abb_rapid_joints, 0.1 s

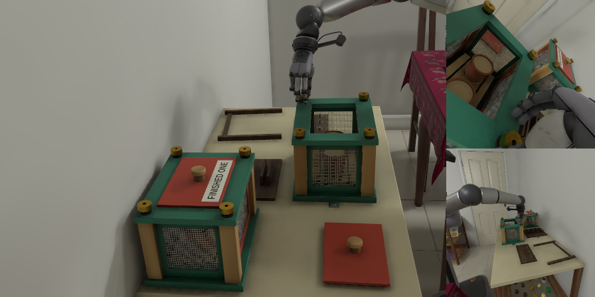R joints 116 53 55 83 -45 -52 -50, 556 -192 177, 0 0 -100, 48 88 0, 39, tips 12 9 105, 20 61 105, 5 61 105, -9 34 56. Torso joints 737. Base. Camera 825 1042 661, -3 -90 -44, -99 8 -9
MoveAbsJ [116.5,52.9,55.1,82.5,-44.9,-52.5,-49.7], vmax, fine, tool0;
g_MoveTo 39.4;
Set_thumb [11.9,9.2,105.2];
Set_index [19.8,61.0,104.9];
Set_middle [5.2,61.4,105.3];
Set_ring [-8.8,33.9,55.6];
Set_torso [737.5];
Set_base [0.0,0.0,0.0];

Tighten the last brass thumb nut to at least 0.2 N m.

MoveAbsJ [115.2,51.3,56.7,82.4,-45.4,-51.8,-48.4], vmax, fine, tool0;
g_MoveTo 30.8;
Set_thumb [13.0,18.2,104.2];
Set_index [19.8,60.3,104.8];
Set_middle [5.2,61.5,105.3];
Set_ring [-8.8,33.9,55.7];
